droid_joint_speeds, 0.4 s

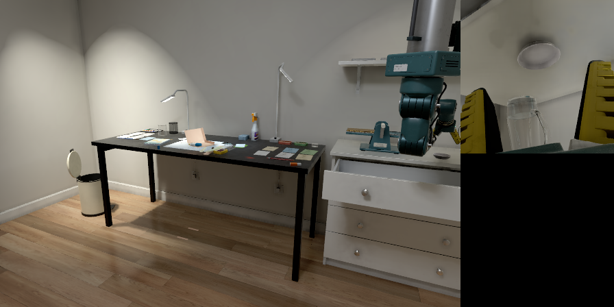R joints -24 12 61 50 0 -87 0, 565 183 911, 54 24 -81, -41 91 0, 92. Torso joints 256. Base. Camera -1111 -680 1219, 42 87 -24, 90 -44 0

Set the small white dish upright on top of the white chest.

done
